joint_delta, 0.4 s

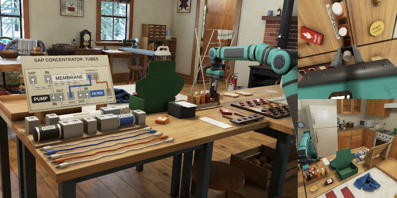R joints 85 24 73 0 84 78, 127 -830 122, 0 1 -100, 29 -96 0, 31. Base. Camera 1195 840 495, -34 -91 -24, -94 34 5

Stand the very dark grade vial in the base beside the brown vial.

R500500506500493500469 B500500500
